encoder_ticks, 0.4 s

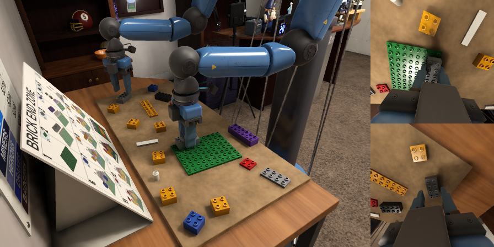R joints 8 21 77 0 -98 -47, 557 -282 62, 0 0 -100, 63 -78 0, 43. L joints -13 12 85 0 -97 6, 501 120 38, 0 0 -100, -12 -99 0, 30. Torso joints 741. Base. Camera 776 605 446, -41 -74 -54, -86 51 -4
2137,2287,2919,2047,934,1513,43,1903,2186,3016,2047,943,2114,30,741,0,0,2048

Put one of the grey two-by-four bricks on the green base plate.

2135,2295,2904,2046,938,1515,43,1906,2192,2966,2049,982,2112,0,739,0,0,2048
